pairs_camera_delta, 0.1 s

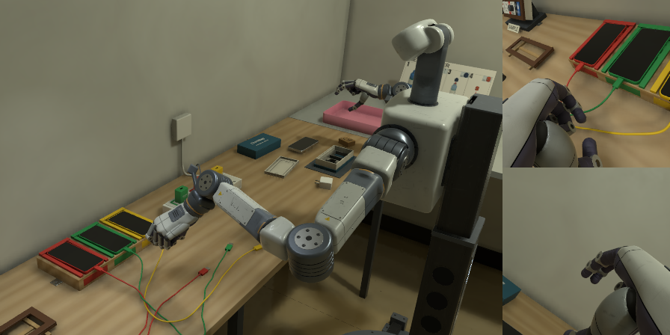R 371 -267 2124, -69 48 54, -61 -79 -8, 69, tips 15 5 124, 23 88 126, 6 89 125, -10 40 66, -22 40 59. L -223 199 1408, -17 76 63, 90 -15 42, 10, tips 17 -29 107, 17 -65 108, 6 -44 74, -10 -40 66, -22 -39 59. Base. Camera 894, 5 -90 -44

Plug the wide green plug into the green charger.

R: position x=+0 y=+0 z=+0 rotation rx=+0.0 ry=+0.0 rz=+0.0 grip=-1 thumb thumb_x=-1 thumb_y=+1 thumb_z=+0 middle middle_x=+0 middle_y=+1 middle_z=+0 ring ring_x=+0 ring_y=+0 ring_z=+0 little little_x=+0 little_y=+0 little_z=+0 | L: position x=+39 y=+0 z=+23 rotation rx=+0.3 ry=+9.0 rz=+4.5 thumb thumb_x=+0 thumb_y=+0 thumb_z=+0 index index_x=+0 index_y=+0 index_z=+0 middle middle_x=+0 middle_y=+0 middle_z=-1 ring ring_x=+0 ring_y=-1 ring_z=+0 little little_x=+0 little_y=+0 little_z=-1
